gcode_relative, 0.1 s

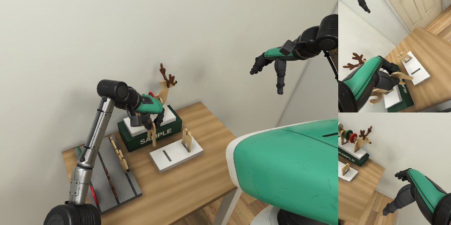R 453 -266 318, 0 0 -100, 100 0 0, 96, tips 15 -12 123, 21 106 124, 4 106 125, -13 107 122, -28 104 102. L 543 91 179, 12 -1 -99, -7 100 -2, 2, tips 15 -37 124, 24 -54 126, 6 -54 125, -10 -43 57, -22 -41 52. Base. Camera 51 272 730, 65 -32 -68, -43 -90 2

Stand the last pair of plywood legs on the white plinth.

T2 G91 G1 X-7.9 Y-12.0 Z-12.7 A0.0 B0.0 C0.0 S0.0
